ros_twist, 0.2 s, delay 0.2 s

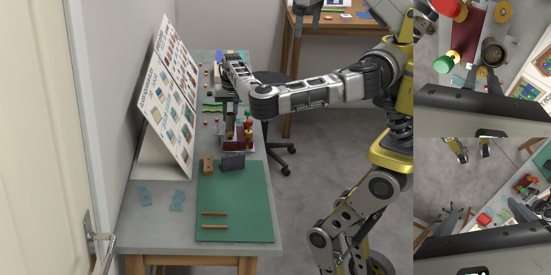R 339 37 363, 0 0 -100, 0 100 0, 110. L 475 279 72, 0 0 -100, 75 66 0, 23. Camera -366 1484 889, 53 -67 -52, -78 -62 1

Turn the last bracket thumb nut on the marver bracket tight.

right_twist: {linear: {x: 0.000, y: 0.000, z: 0.000}, angular: {x: 0.00, y: 0.00, z: 0.00}}
right_gripper: {position: 0.110}
left_twist: {linear: {x: 0.003, y: -0.004, z: 0.000}, angular: {x: 0.00, y: 0.00, z: -1.99}}
left_gripper: {position: 0.000}
